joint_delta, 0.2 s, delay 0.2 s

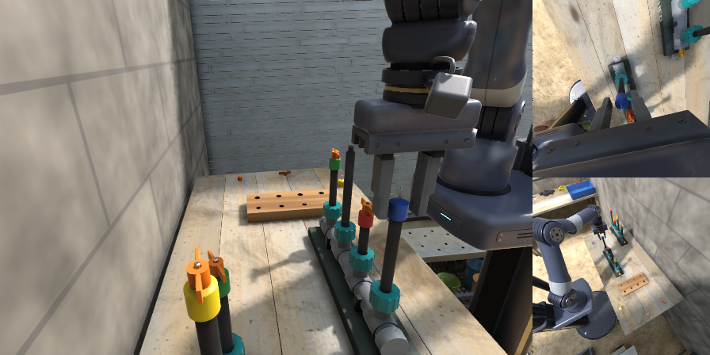R joints -41 37 65 0 77 132, 450 345 229, 0 0 -100, 100 0 0, 36. Torso joints 514. Base. Camera 628 636 401, -7 -92 -39, -99 10 -4

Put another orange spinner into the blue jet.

R500492481500528500500 B500500500
